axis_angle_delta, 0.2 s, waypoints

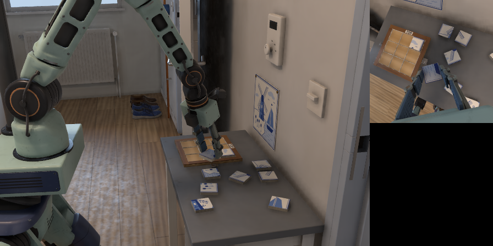R 487 153 93, 23 24 -94, 68 -73 -2, 51. Base. Camera 348 -938 631, 5 92 -38, 100 -6 -2

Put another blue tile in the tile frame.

position: -0.9 2.1 -0.1; rotation: 0.00 0.00 1.00 9.5; gripper: 4.1
base: 0.0 0.0 0.0
